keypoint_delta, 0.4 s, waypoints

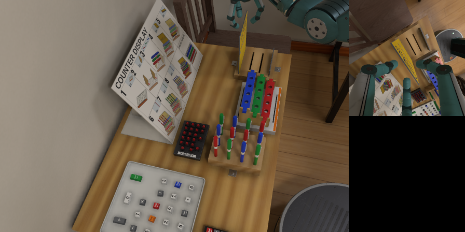R 152 718 876, 9 100 -3, 23 -5 -97, 47, tips 0 -32 153, 28 16 152, -28 16 153. Base. Camera 936, -9 82 57, 99 11 0

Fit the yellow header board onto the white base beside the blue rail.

R499513500505499482496501519t500512500i491495501m510494500
